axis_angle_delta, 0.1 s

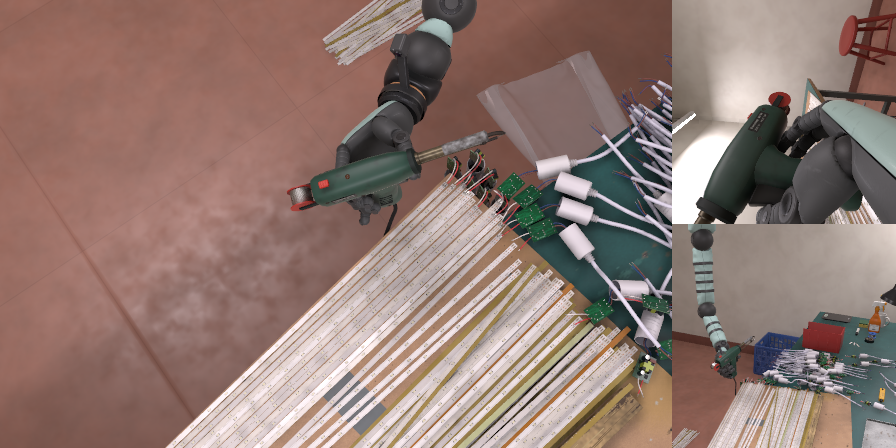R 555 70 159, 73 48 49, 64 -72 -26, 53, tips 14 6 124, 23 78 126, 5 71 125, -13 67 122, -37 89 109. Base. Camera 886 139 1139, -26 -10 -96, -33 94 -1

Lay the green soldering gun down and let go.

position: 0.3 0.2 -1.0; rotation: -0.69 0.70 0.18 8.4; gripper: 3.7; thumb: 0.0 1.0 0.0; index: 0.0 -0.5 0.0; middle: 0.0 -0.2 0.0; ring: 0.0 0.1 0.0; little: -0.1 0.0 0.0
